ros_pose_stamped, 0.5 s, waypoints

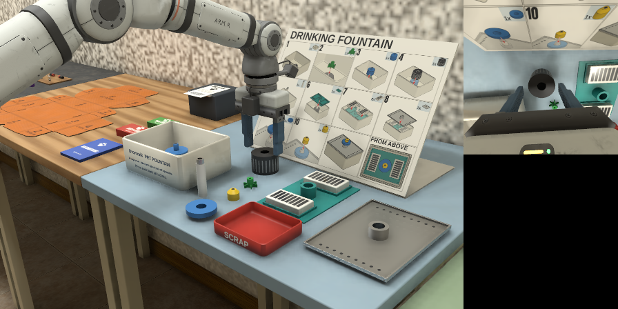R 774 122 59, -1 0 -100, 19 -98 -1, 72. Camera 150 -690 444, 52 77 -37, 82 -57 -6
pose: {position: {x: 0.7739, y: 0.1219, z: 0.0591}, orientation: {x: -0.995, y: -0.096, z: 0.003, w: 0.002}}
gripper: {position: 0.0716}

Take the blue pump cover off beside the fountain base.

pose: {position: {x: 0.7184, y: 0.1739, z: 0.1128}, orientation: {x: -0.995, y: -0.096, z: 0.003, w: 0.002}}
gripper: {position: 0.0278}
